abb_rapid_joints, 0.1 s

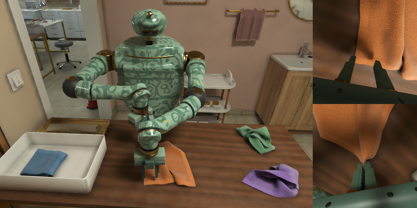R joints 96 17 -92 107 121 -107 75, 407 -14 80, 0 0 -100, 77 -64 0, 4. L joints 88 2 -80 47 110 -109 -96, 611 42 40, 0 0 -100, -10 100 0, 41. Torso joints 296. Base. Camera 1153 99 686, -86 -5 -51, -6 100 0
T_ROB_R: MoveAbsJ [96.2,16.5,-91.9,107.3,120.9,-106.9,74.8], vmax, fine, tool0;
T_ROB_R: g_MoveTo 4.0;
T_ROB_L: MoveAbsJ [87.8,1.6,-79.7,46.5,110.0,-108.8,-95.6], vmax, fine, tool0;
T_ROB_L: g_MoveTo 40.7;
Set_torso [295.5];
Set_base [0.0,0.0,0.0];

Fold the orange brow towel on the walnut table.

T_ROB_R: MoveAbsJ [96.2,16.6,-91.9,107.4,120.9,-106.9,75.0], vmax, fine, tool0;
T_ROB_R: g_MoveTo 1.4;
T_ROB_L: MoveAbsJ [86.2,1.2,-79.8,45.5,107.9,-106.7,-97.1], vmax, fine, tool0;
Set_base [0.0,-0.1,0.0];
